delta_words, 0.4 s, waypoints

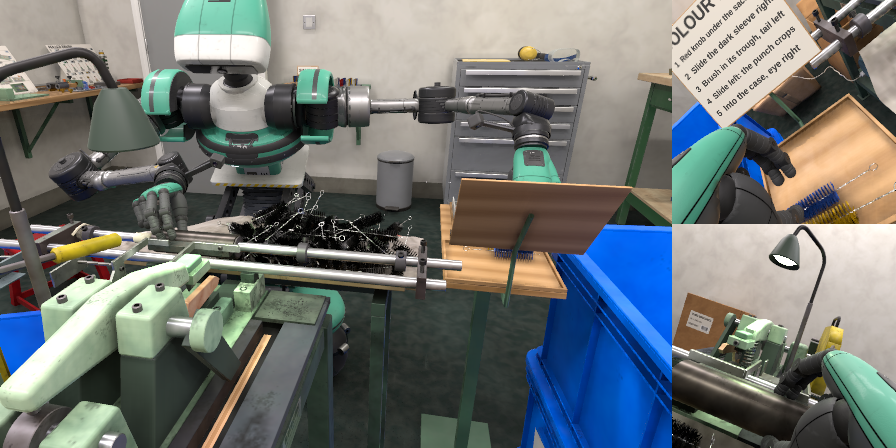R -290 327 713, 30 71 -64, -15 -63 -76, 42, tips 16 20 124, 24 73 125, 7 79 125, -10 41 61, -21 40 55. L 335 317 753, 0 100 1, 19 -1 98, 27, tips 15 -26 124, 24 -68 125, 6 -68 126, -10 -40 66, -22 -39 59. Base. Camera 1092, 0 39 92, 100 1 0

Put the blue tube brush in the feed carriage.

R left 1 down 3 near 1 tipaway 1 close 15t501506499i499497499m499497500r500500500l500500500 L left 1 down 23 near 7 open 1t500500500i500500500m500500500r500500500l500500500 B500500500
